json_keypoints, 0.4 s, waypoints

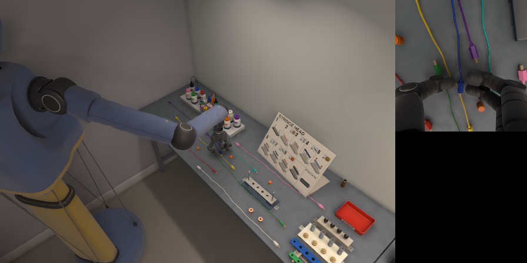R 469 -844 15, 0 1 -100, 48 -88 -1, 19, tips 0 -22 158, 15 20 160, -15 20 160. Base. Camera -709 -1126 1402, 67 24 -70, 23 -97 -10
{"arm": {"points": [468.4, -844.7, 135.0, 459.2, -826.7, 15.2, 477.8, -860.8, 14.9], "thumb": [0.0, -21.7, 158.2], "index": [15.2, 19.6, 159.6], "middle": [-15.2, 19.7, 159.9]}, "base": [0.0, 0.0, 0.000]}

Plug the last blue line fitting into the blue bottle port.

{"arm": {"points": [469.1, -844.5, 137.0, 459.0, -826.4, 17.2, 478.1, -861.1, 16.9], "index": [15.2, 19.9, 159.6], "middle": [-15.2, 19.9, 160.0]}, "base": [-0.1, 0.0, -0.001]}
